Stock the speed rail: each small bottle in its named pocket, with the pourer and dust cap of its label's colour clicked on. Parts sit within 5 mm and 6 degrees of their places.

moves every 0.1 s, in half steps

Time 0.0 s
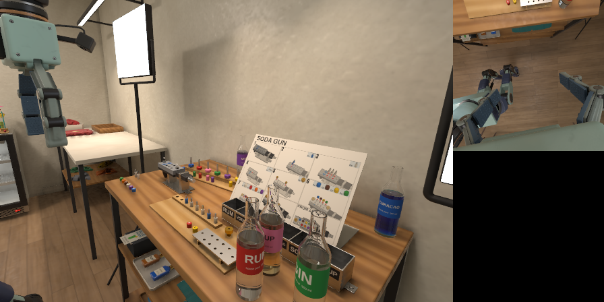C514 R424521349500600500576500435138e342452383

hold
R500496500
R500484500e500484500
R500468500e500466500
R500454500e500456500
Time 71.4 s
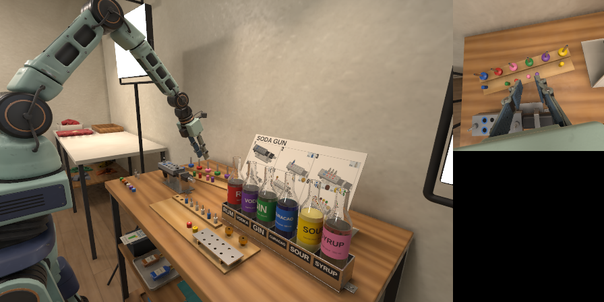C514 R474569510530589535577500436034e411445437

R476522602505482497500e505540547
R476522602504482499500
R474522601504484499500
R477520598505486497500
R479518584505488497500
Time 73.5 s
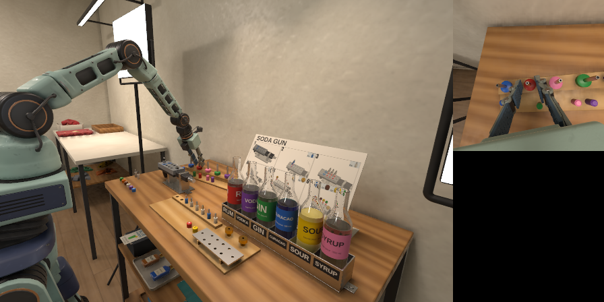C514 R466589543524587544587501450031e415469458

hold
hold
hold
hold
hold
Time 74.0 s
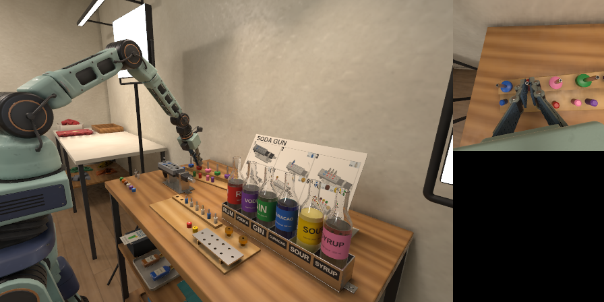C514 R466589543524587544587501450007e415469458

hold
R500480500
R500460498
R502444490
R505438479
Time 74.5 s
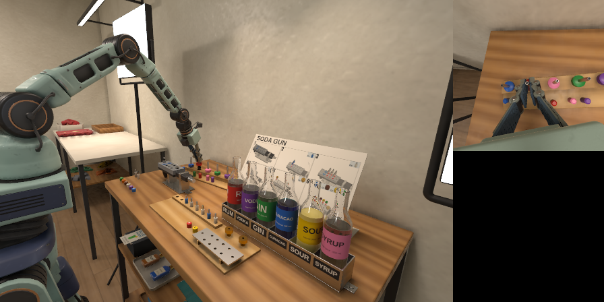C514 R466582542524587544587501450007e413464455

R512438451498504500500
R518444426498508500500
R524450413500508500500
R526456409500510500500
R528458409500510500500
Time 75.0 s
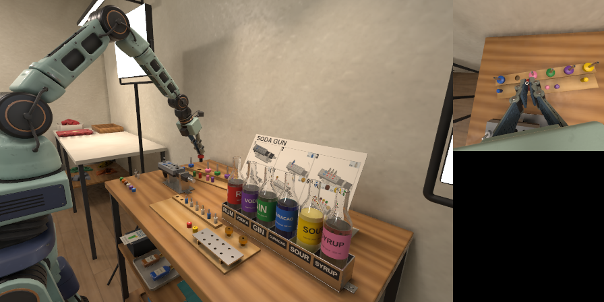C514 R471567523528586542583500445007e412448441

R532458410498512500500
R537456409498514502500
R536456411498514502500
R536456411500514500500
R538458411500514500500
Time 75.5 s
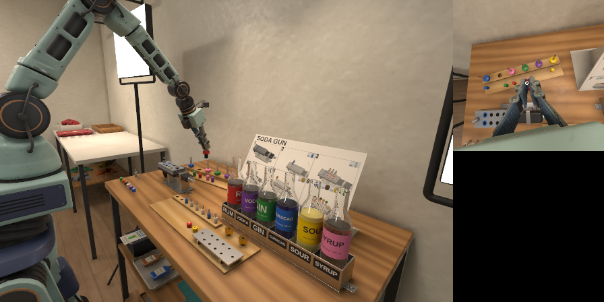C514 R480555499532586539576500435007e411437424

R538458413498514500500
R538456411498516502500
R538458413500516500500
R538460413500516500500
R540460411498518500500
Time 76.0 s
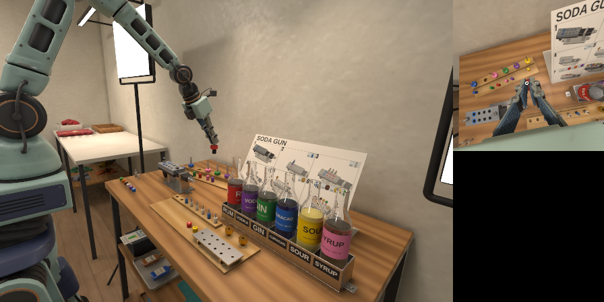C514 R491543474538586534566501425007e406430410

R538462411498518500500
R541464409500518500500
R541468407500518500500
R541474407498518500500
R541480409498520500500
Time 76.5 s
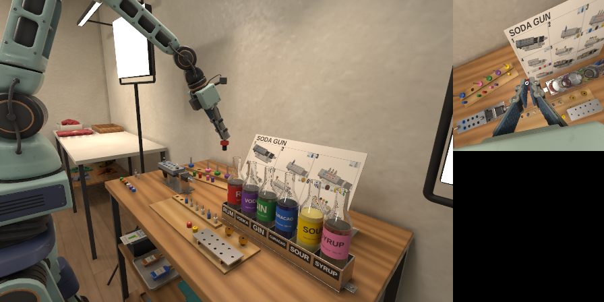C514 R500535452542586527554500416007e402427402

R540486413500518500500
R537490419500516500500
R529496434498514500500
R520498452498510500500
R512500474500506500500
